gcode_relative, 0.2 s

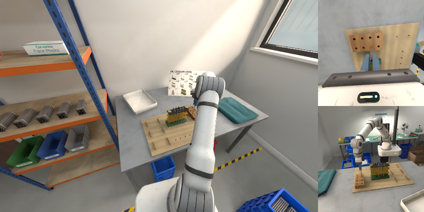R 641 -334 980, 0 0 -100, -99 -13 0, 8. Base. Camera 7 131 1559, 75 -17 -64, -22 -98 0

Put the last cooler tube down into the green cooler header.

G91 G1 X0.0 Y0.0 Z0.0 A0.0 B0.0 C0.0 S0.0
